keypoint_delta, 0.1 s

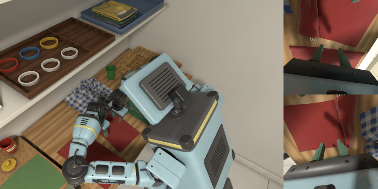R -83 992 693, -7 100 4, -82 -8 57, 40. L -159 992 584, 9 99 -7, 81 -11 -58, 47. Base. Camera 1867, 5 74 67, 100 -7 0

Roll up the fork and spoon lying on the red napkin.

R529499488505498495508502499 L532499481491505505492499508
